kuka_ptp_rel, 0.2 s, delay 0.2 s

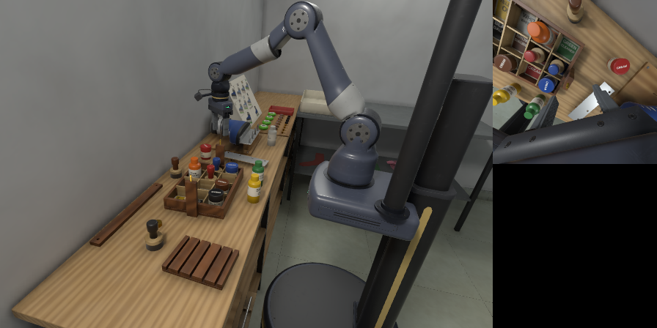R joints 7 43 73 0 64 -63, 569 -59 189, -1 0 -100, 83 -56 -1, 69. Torso joints 544. Base. Camera 121 884 564, 29 -84 -45, -93 -35 5

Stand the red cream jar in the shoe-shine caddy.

PTP_REL {A1 1.98, A2 7.17, A3 -11.75, A4 0.00, A5 4.57, A6 -2.00}
